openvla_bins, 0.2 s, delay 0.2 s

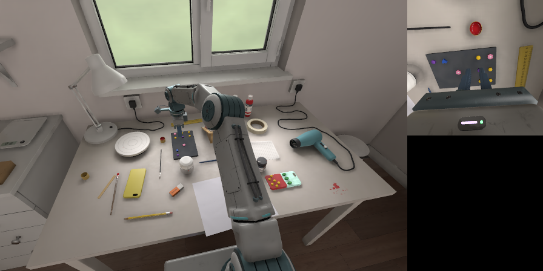R -123 -15 929, 0 74 67, -18 -66 73, 19. Base. Head -11 42. Camera 1421, 0 -74 -67

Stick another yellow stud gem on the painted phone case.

127 128 129 128 128 128 44 128 128 128 128 128
